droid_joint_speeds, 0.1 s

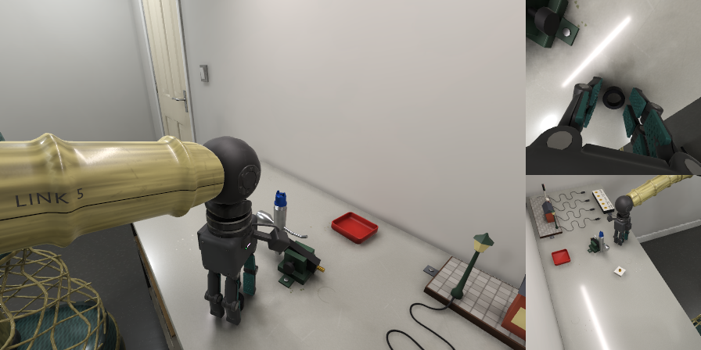R joints 132 64 42 102 -75 -78 -110, 702 -483 873, 0 0 -100, -66 -75 0, 46. Torso joints 503. Camera 655 -761 1225, 30 86 -42, 95 -32 1

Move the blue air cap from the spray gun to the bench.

[0.24, 0.00, -0.03, 0.16, -0.22, -0.02, 0.19, 0.68, 0.001]
